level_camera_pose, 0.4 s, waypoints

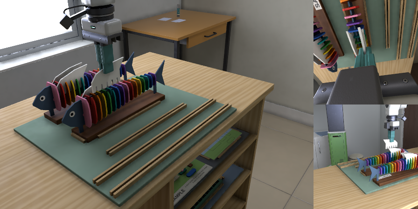R -135 272 708, 1 100 0, 76 0 -65, 4. Camera 1259, -1 48 88, 100 2 0
R466568427501600500576500435004

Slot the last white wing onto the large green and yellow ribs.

R462569426500600500576500435000
